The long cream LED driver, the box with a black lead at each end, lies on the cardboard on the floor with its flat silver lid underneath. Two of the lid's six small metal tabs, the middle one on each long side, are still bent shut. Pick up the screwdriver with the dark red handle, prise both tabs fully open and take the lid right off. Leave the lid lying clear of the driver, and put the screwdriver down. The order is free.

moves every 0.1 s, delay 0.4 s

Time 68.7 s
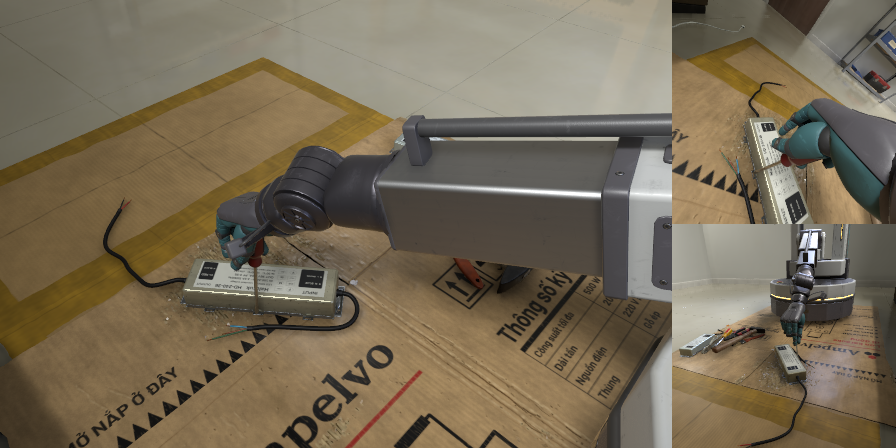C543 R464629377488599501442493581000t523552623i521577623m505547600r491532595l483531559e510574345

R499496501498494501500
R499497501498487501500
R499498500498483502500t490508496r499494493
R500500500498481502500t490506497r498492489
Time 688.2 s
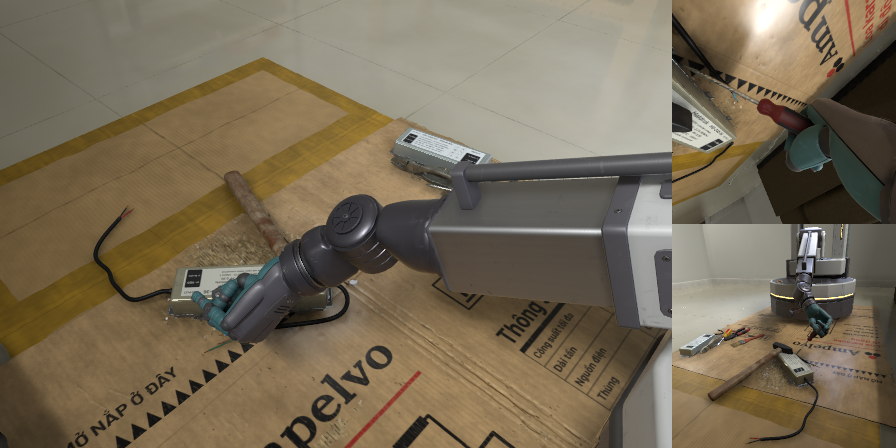C543 R457626358415524548476562426000t508560601i522533582m510533570r491526570l477548605e524584341

Rt500495503i499497502m500498505r500501507l501499500
Rt499496502i500500505m500497504r500501507l502498499
Ri500502507m500498505r500502507
Rt497498500i501503507m500499505r500502507l500499499
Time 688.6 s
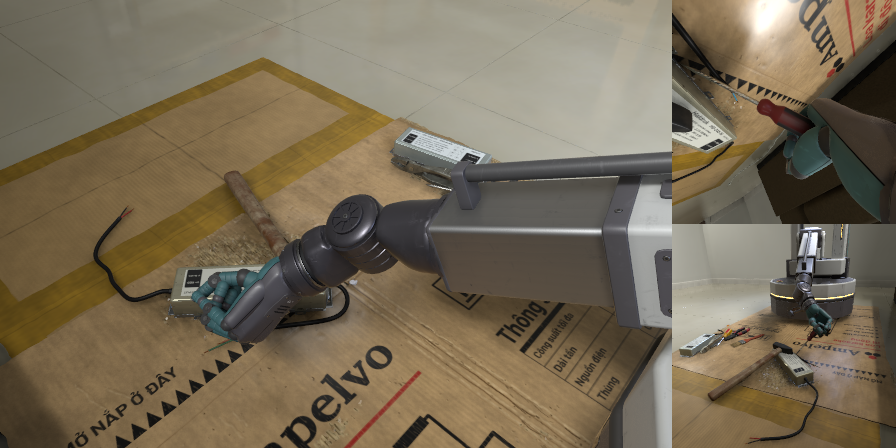C543 R457626358415524547476562426000t497540615i519528585m509537583r491529583l477547605e524585342

Rt496499500i500503507m500500506r500502507l500499499
Ri500502506m500500505r499502506l501498498
Rr499502506l502496497
R501502500r499502506l503495496
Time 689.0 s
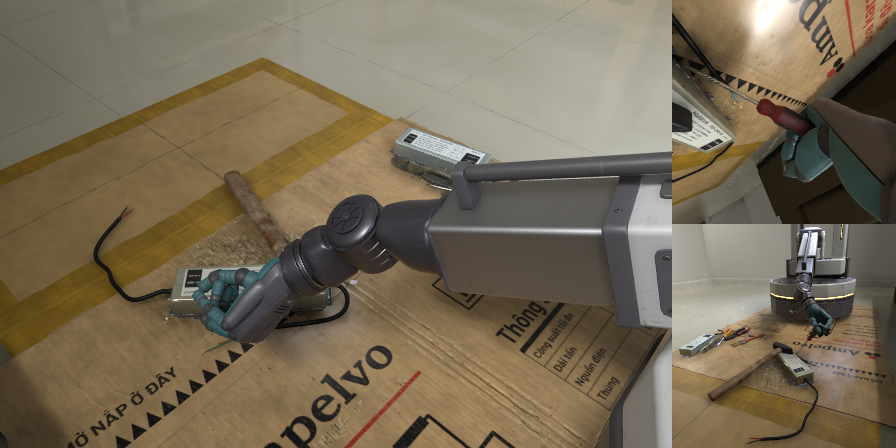C543 R457626358415524547476562426000t498535618i519529592m508535589r491530590l478545604e524585342

R501504502l503495496
R502507504l502495496
R502509506l503495496
R503509506l503496496
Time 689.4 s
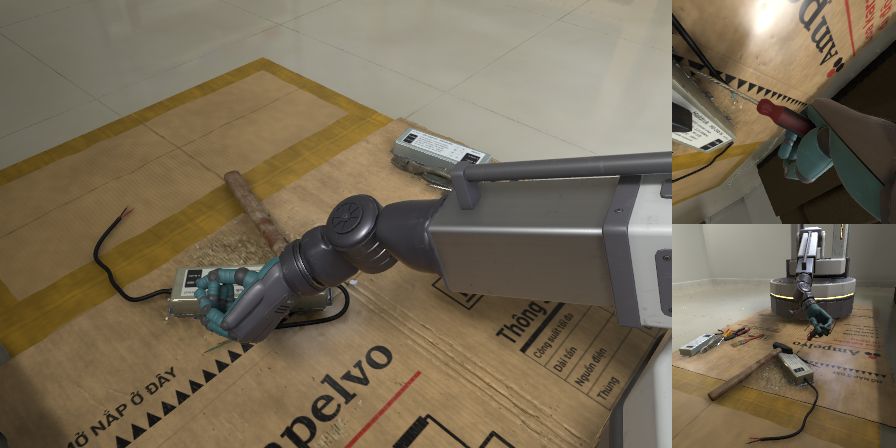C543 R457626358415524547476562426000t496533618i519531598m508535595r490532596l479542601e524585341

R503508506l503496496
R502508506l503497496
R502509506l503498496
R502509506l503498496
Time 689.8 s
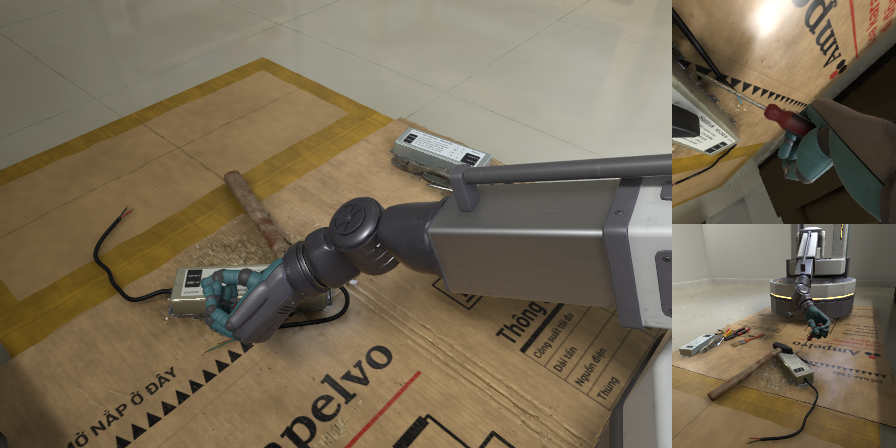C543 R458629360415524547476562426000t496532619i519531598m508535595r490532597l480537597e524587343

R503509506i500501499l503498496
R502508505l503497495
R502506503l503496494
Rl503497495
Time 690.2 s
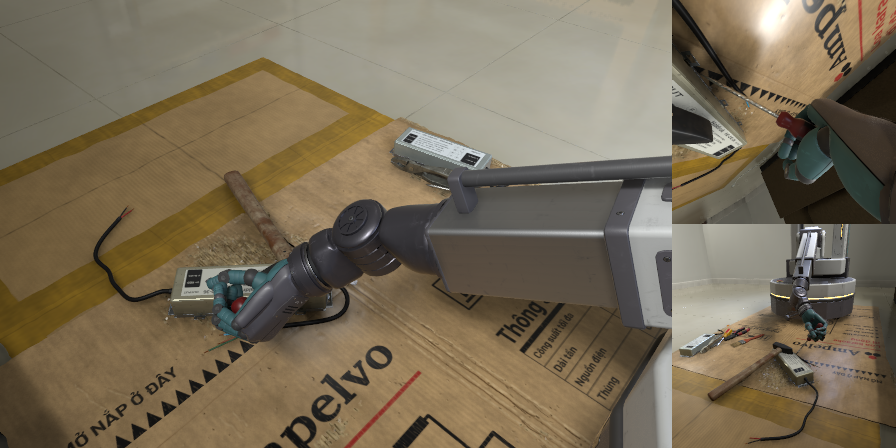C543 R459632362415524548476562426000t495531619i519531598m508535595r490532598l480534593e525590345

R500501500i500499501l502499495
hold
Rl501500497
Rl501499495
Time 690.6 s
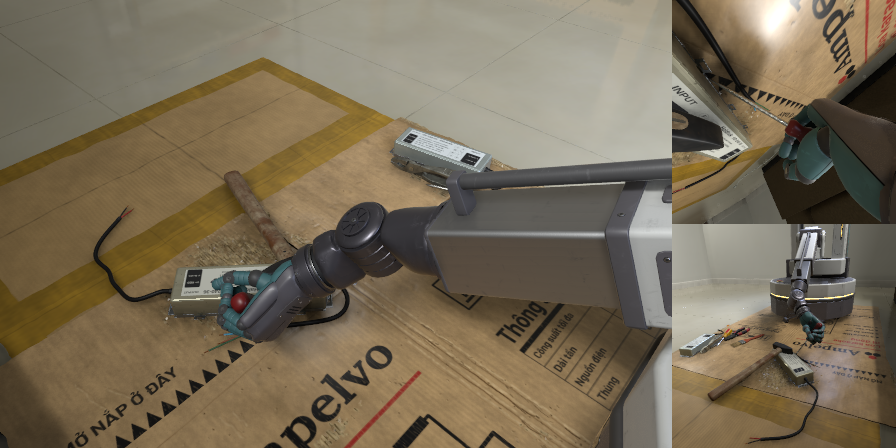C543 R460634364415524547476562426000t495531619i519532597m508535595r490533599l483530587e525592347

hold
R500500500l500499495
Rl500499495
Rl500499495
Rl500500495
Rl500500495
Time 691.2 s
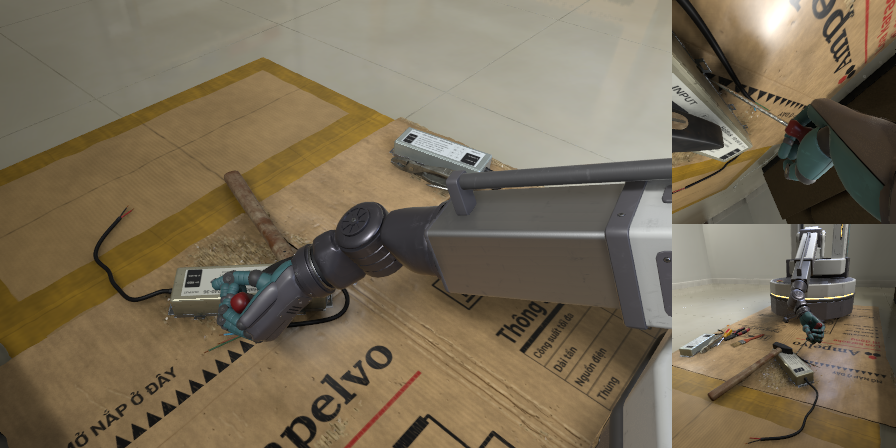C543 R460634364415524547476562426000t495531618i519531598m508535595r490533599l484529580e525591347

Rl500500495
Rl499500495
Rl499500495
Rl499500495
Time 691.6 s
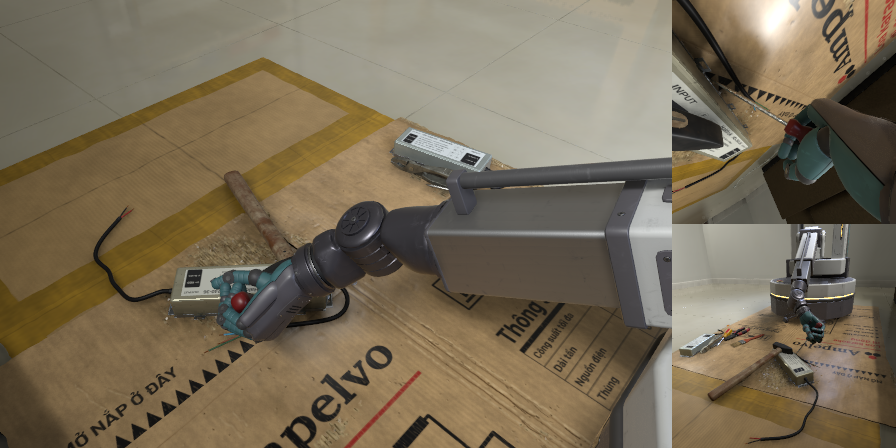C543 R460634364415524547476562426000t495531618i519531598m508535595r490533599l484528574e525591347

Rl500500494
Ri500500496m498493486r501493490l500501494
Ri500501497m498492486r502490487l500501494
Ri500501497m497494487r502491487l501501494
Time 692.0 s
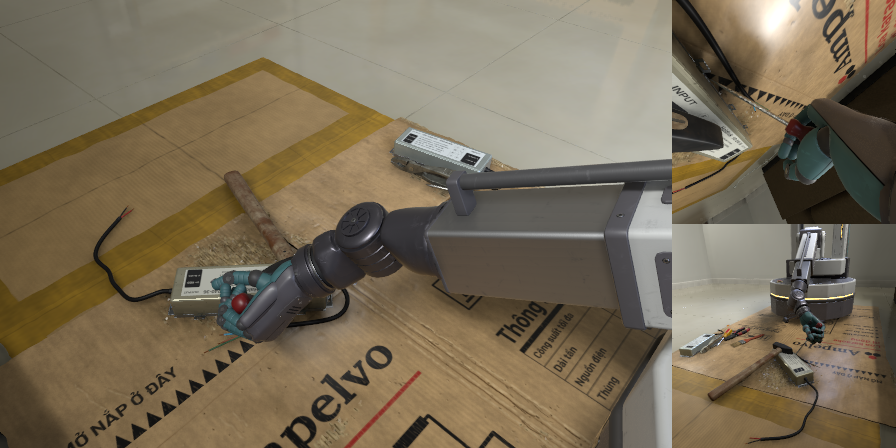C543 R460634364415524547476562426000t495531618i519531598m508535595r490533599l483528568e525591347

Ri500500496m498499491r501494489l501501494
Ri500499495m499500492
Ri500499494m500500492r501496490l500500495
Ri500499494r501496490l499499496
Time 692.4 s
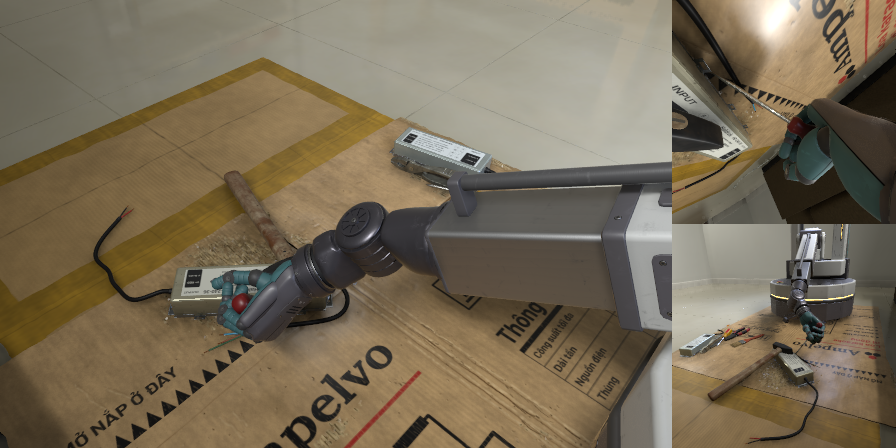C543 R460634364415524547476562426000t494530618i519531595m507529584r491529593l483529564e525590347

Ri500499494l499498496
Ri500500494r500496490l499497497
Ri500500494r500497490
Ri500501495r500497490l500498498
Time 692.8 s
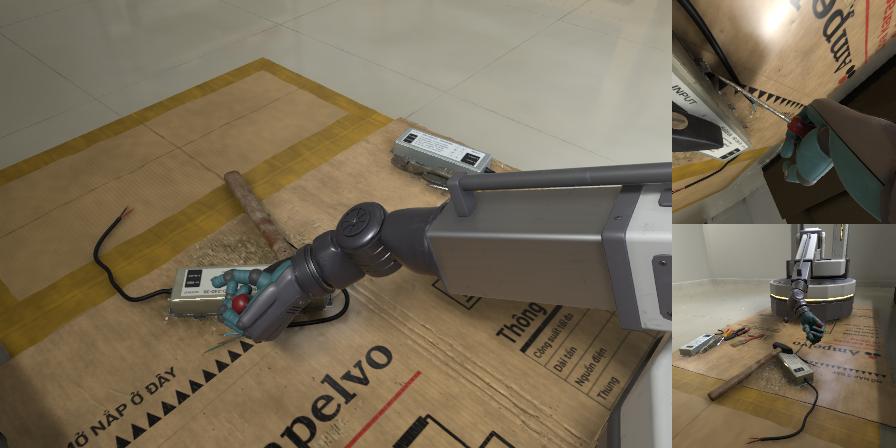C543 R460634364415524547476563426000t494529619i519530589m505529576r492527589l483530563e525590347

Ri500501495r500497490l502500498
Ri500501495r500498490l503502498
Ri500501494r500498490l503504497
Rr501499491l503504498
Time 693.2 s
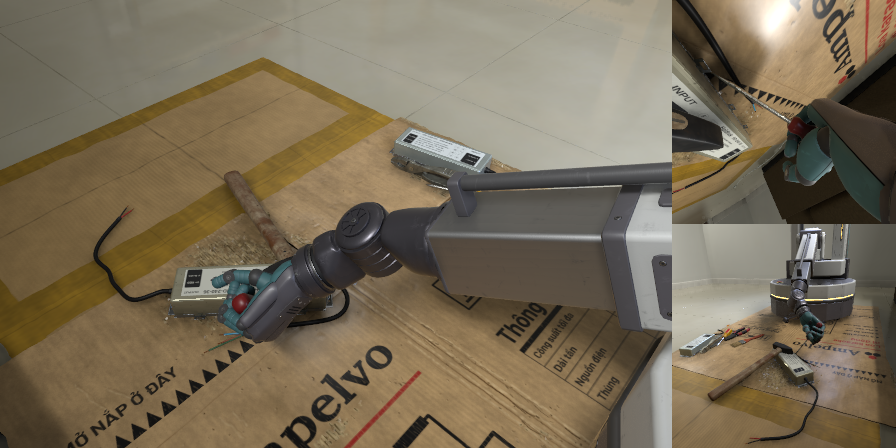C543 R460634364415524547476562426000t495529618i519530582m505529574r491527585l482527564e525590347

Rr501500492l501504498
R500499500r500500493l499501497
Rl497499497
Rl498496497
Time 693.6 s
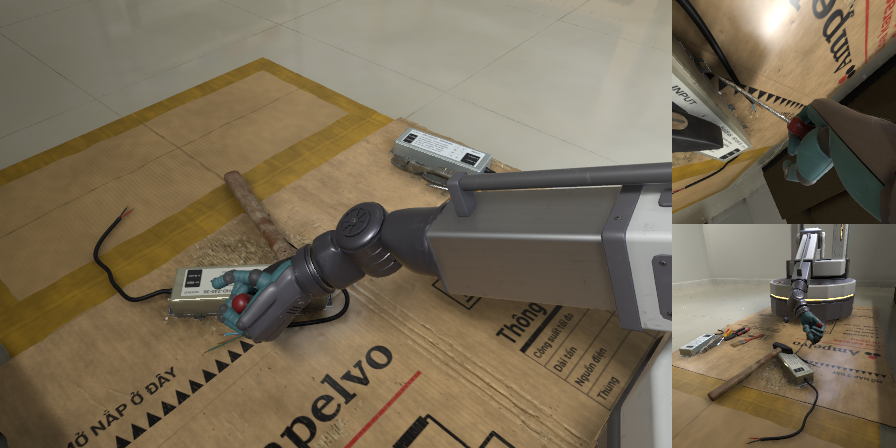C543 R460634364415524547476563426000t495531618i519531575m505529574r491526576l484530565e525590347

Rl498494497
Rt497490499l499494498
Rt501505500l501495498
Rt507524496l504499498
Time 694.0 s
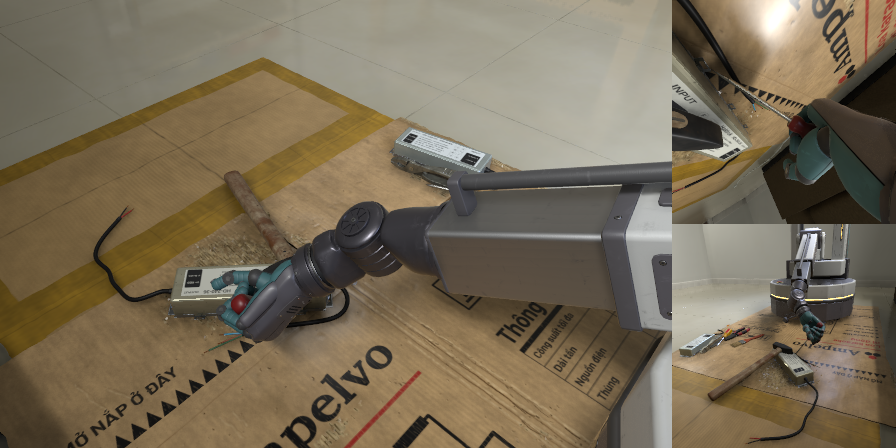C543 R460634364415524547476563426000t495532618i519532574m506529574r491526571l482531564e525590347

Rt515538486l504503498
Rt517538479l503506501
Rt517536476l503507502
Rt517531474l502507502
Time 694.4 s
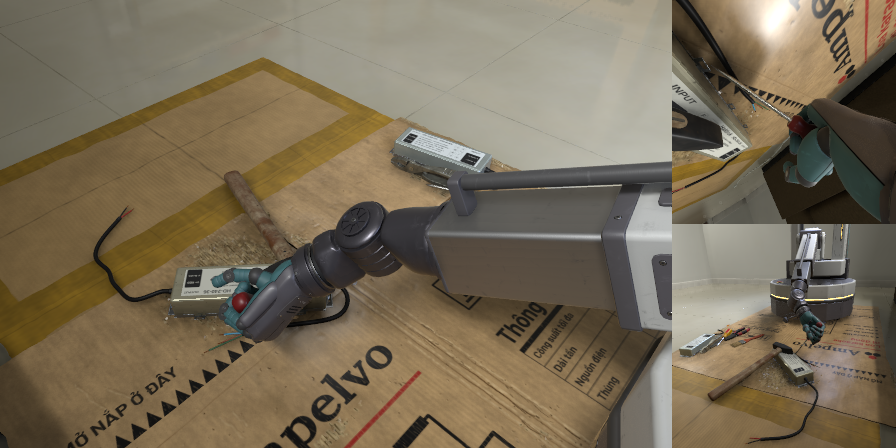C543 R460634364415524547476562426000t494531618i519532574m506529574r491526569l481525564e525590347

Rt516528474m499495502l501506501
Rl499503501
Rt512525478l500499501
Rl501495499
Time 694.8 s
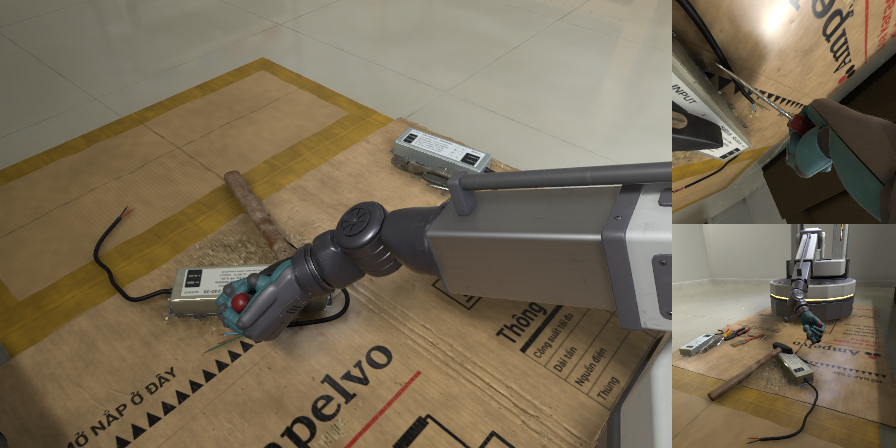C543 R460634364415524547476563426000t506555608i519532574m507534571r492526571l483530565e525590347

Rl501494498
Rl500494498
Rl500494497
Rl499496498
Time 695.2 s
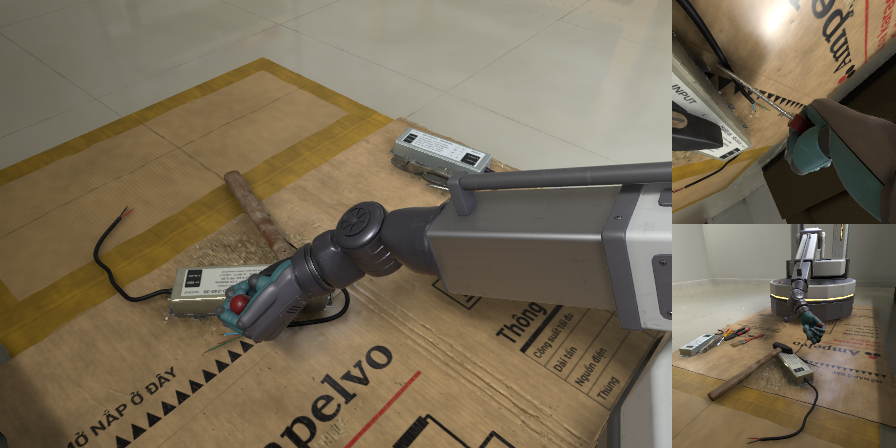C543 R460634364415524547476563426000t510559602i521532574m508534571r492526571l482533565e525590347

Rl499499498
Rl500504500
Rl502506502
Rl503507502
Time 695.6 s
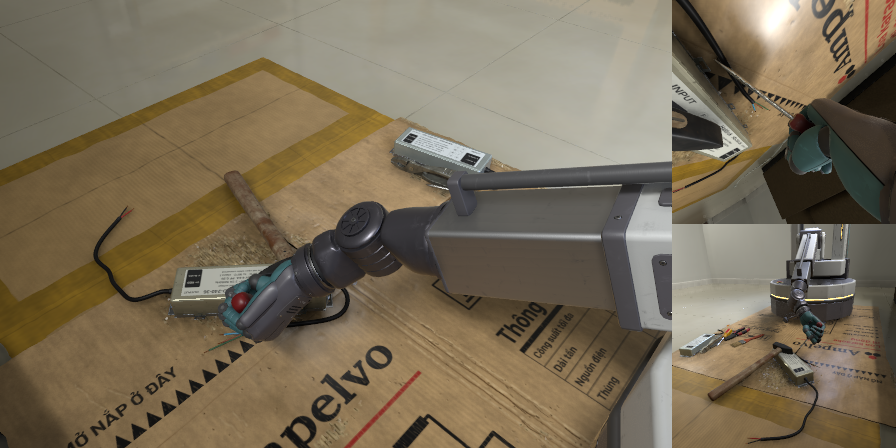C543 R460634364415524547476562426000t510559601i521533574m508533570r492526569l481525564e525590347

R501499500l503507502
R501497499l502505500
R500495498l502501498
R500495497m495495501l501496497
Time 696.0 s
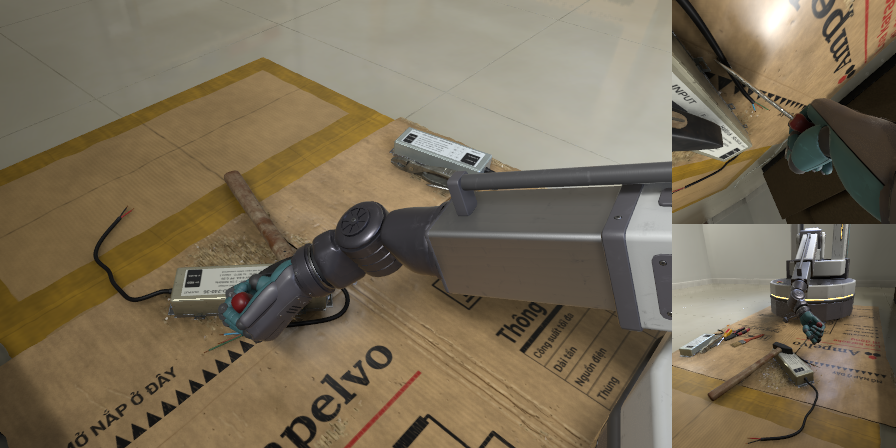C543 R460634364415524547476562426000t510560601i521533573m508533570r492526569l481529565e525590347

R500495497m495493498l502494498
R500495498m497495502l501494498
R500496499i498496502m501499503l500494498
Rl499496497
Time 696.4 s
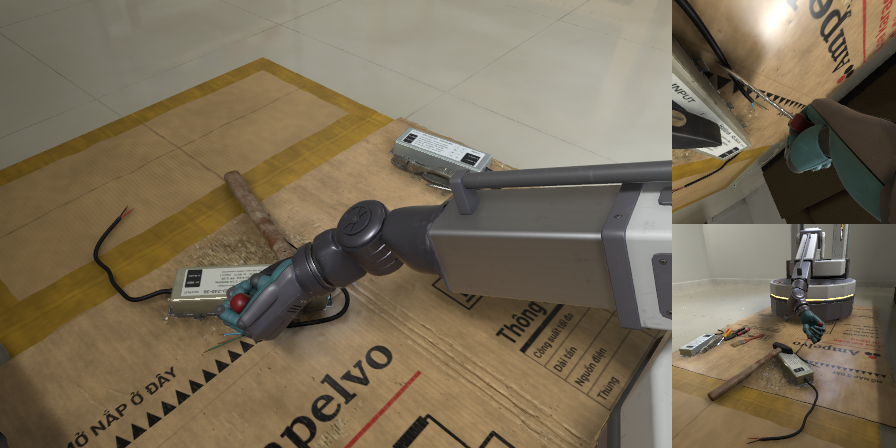C543 R460632363415524547476563426000t512560601i521534572m508533570r492526570l481533566e526589346

Rm502501503l500499497
Rl501503499
Rl503506502
Rl504507502
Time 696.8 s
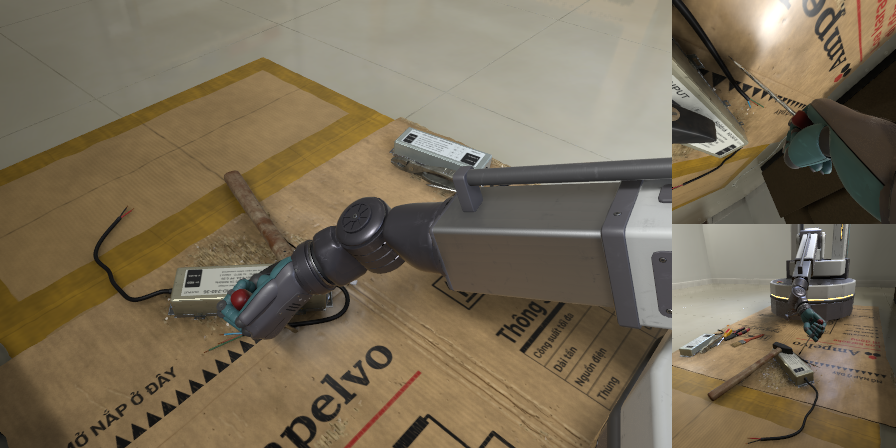C543 R460631362415524547476562426000t515564598i522535571m504528572r491526569l481525564e526587345

Rl503507502
Rl502506501
Rl501502500
Ri496496501l501498498
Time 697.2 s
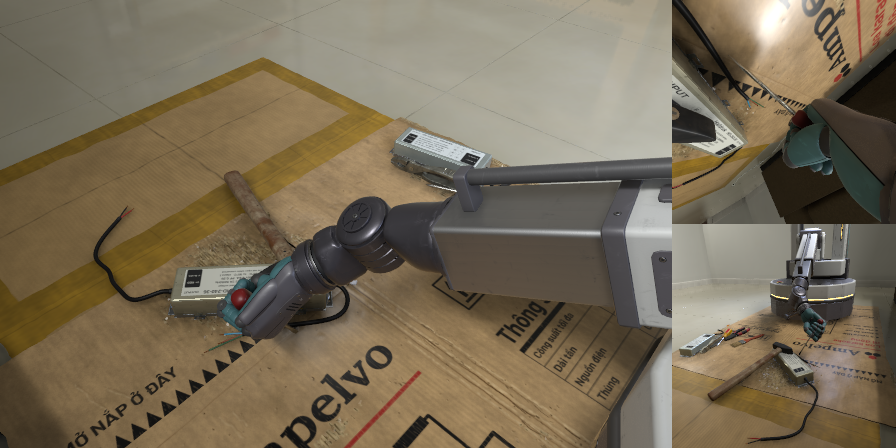C543 R460631362415524547476562426000t516564599i522535571m505528572r492526569l481528565e526587345

R500495498i495494498l502494497
R500489494l501494498
R501484492i496495500l501494498
R501483492i497496502l499495497
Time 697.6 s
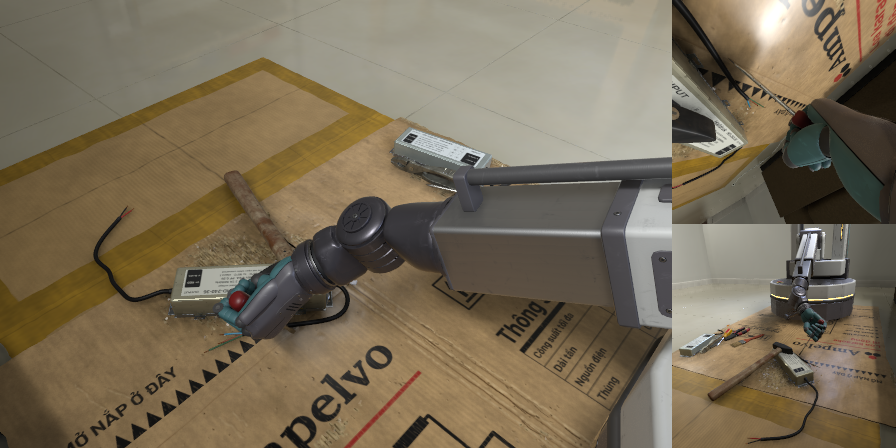C543 R460631362415524547476562426000t516564599i522535571m505528572r492526570l481533566e526587345

R501483492l499498497
R500485493l500502498
R500489495l502506502
Rl503507502
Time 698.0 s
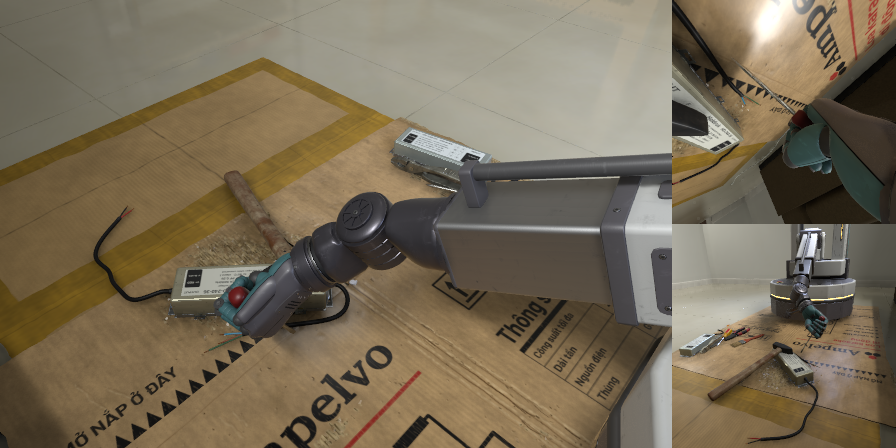C543 R460626360415524547476563426000t516564598i522535570m505528572r492526569l481526564e526582343

Rl503507502
Rl503506501
Rl503503500
Ri495495500l501498498
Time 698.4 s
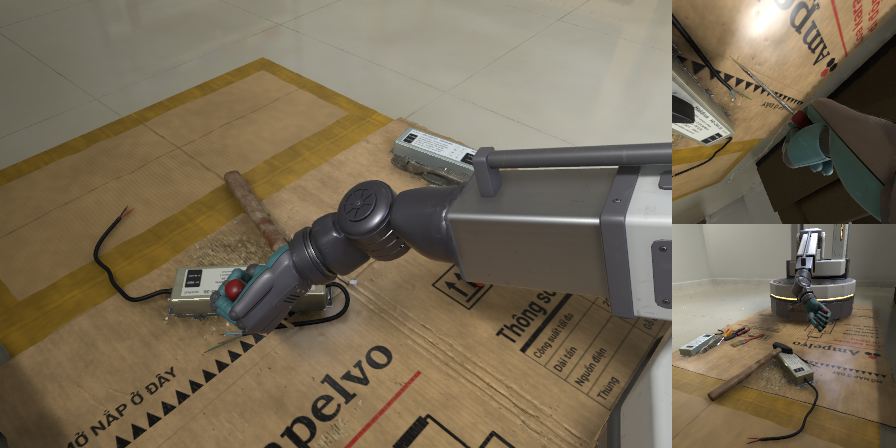C543 R460620357415524548476563426000t516564599i522535570m505528573r491526569l481528565e527578341

Ri495494498l502494498
Rl502494498
Ri495494498l501494498
Ri497496501l500495497
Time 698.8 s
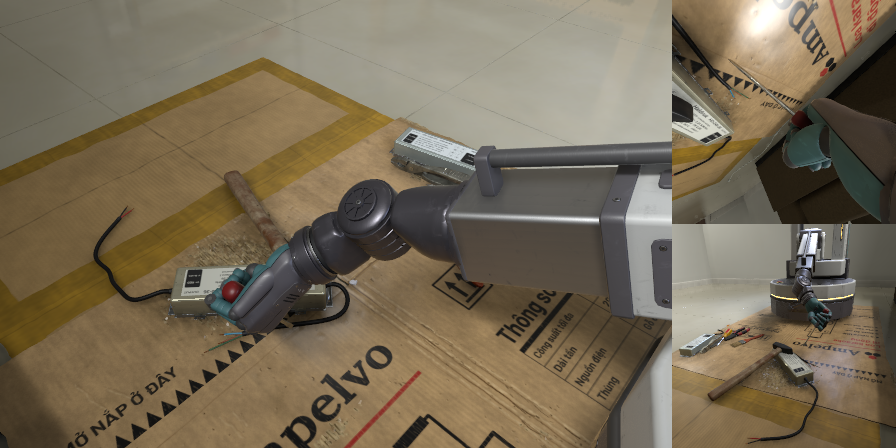C543 R460620357415524547476562426000t516564599i522535570m505528573r492526570l481533566e527578341

R501500500500499500500i497496502l499498497
R502500499502497499500i498496502l499502497
R503501497504494496500l500505502
R503501495506490494500l502506502
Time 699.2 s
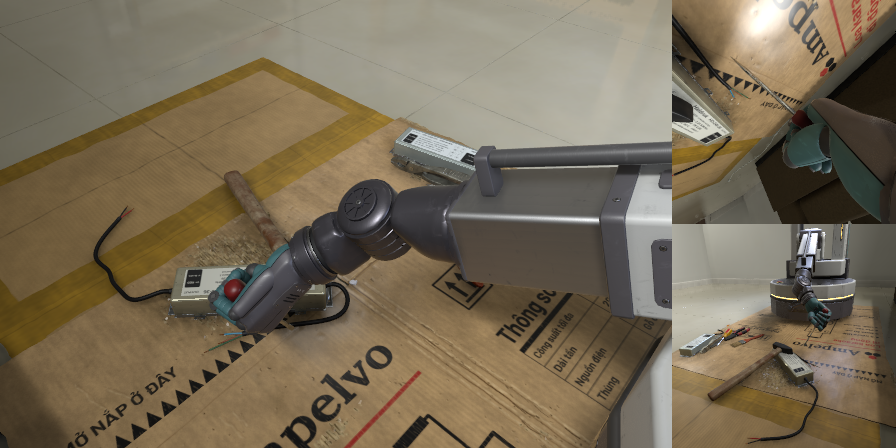C543 R460621357415524547476562426000t516564598i521535570m505528573r492526569l481526565e527578341

R504501494507487493500l503507502
R505501493508486492500l503506501
R506502492508485492500i497496501l503503499
R505502492509485492500i495495499l503499498
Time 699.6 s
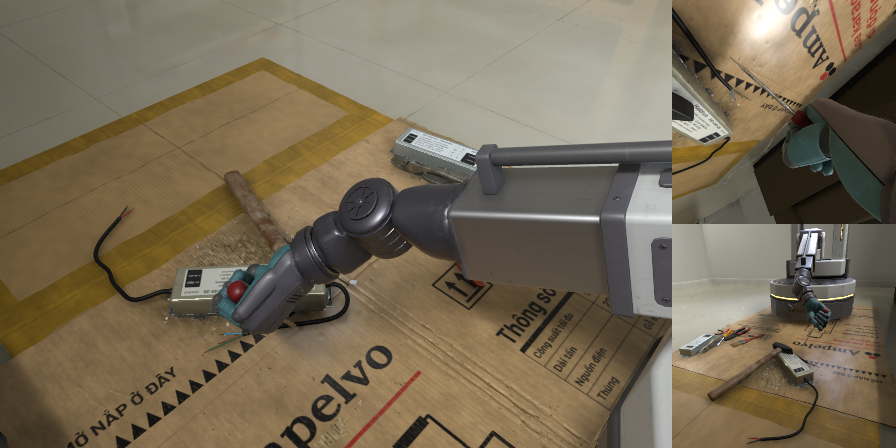C543 R461621356413525543483566427000t516564599i522535570m505528573r491526569l480528565e527577341

R505501493509485492500i495494497l502494497
R505501493509485491500
R505501492508485491500i495494497l501494497
R504501492508485492500i495495499l500495497
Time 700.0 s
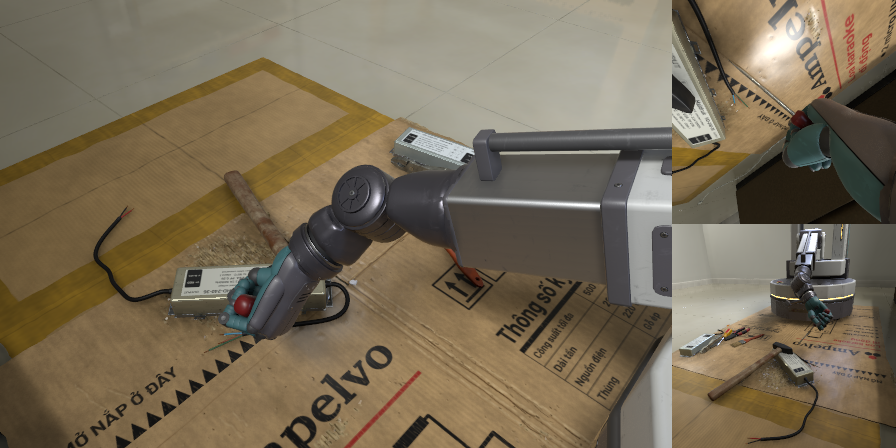C543 R463622352409531528505575434000t516564599i522535570m505528573r492526570l481533566e525574342

R504501492509485492500i497496501l499497498
R504501492509485492500i498496502l499501499
R505501492509485491500l500505502
R504501492509485491500l502506502
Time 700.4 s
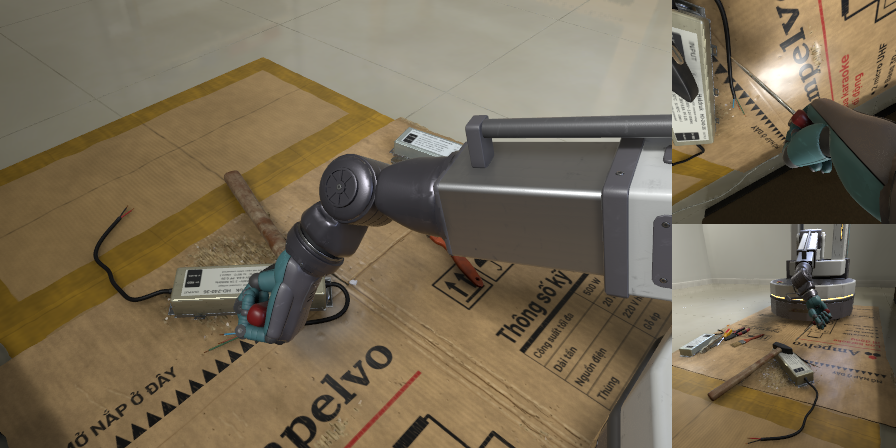C543 R465623349409539512528581448000t516564599i521535570m505528573r492526569l481526564e522570342

R504501492509485492500l503507502
R504501492509485492500i495495499l503507501
R504501492508485491500i495494498l503504499
R504501491508485491500l503500498
